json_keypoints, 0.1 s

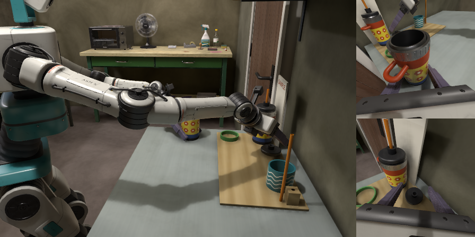R 763 -446 71, 77 13 -63, 16 -99 0, 86. L 583 -187 18, 23 -79 -58, -96 -28 0, 73. Camera 75 -1028 489, 43 82 -38, 88 -47 -1
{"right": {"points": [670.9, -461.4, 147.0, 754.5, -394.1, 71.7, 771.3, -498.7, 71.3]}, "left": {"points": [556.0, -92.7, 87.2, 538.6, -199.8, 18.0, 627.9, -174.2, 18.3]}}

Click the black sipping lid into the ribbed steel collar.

{"right": {"points": [671.1, -460.7, 146.7, 754.9, -393.6, 71.2, 771.4, -498.3, 70.9]}, "left": {"points": [556.0, -92.6, 87.1, 541.3, -199.0, 18.1, 625.0, -175.0, 18.2]}}
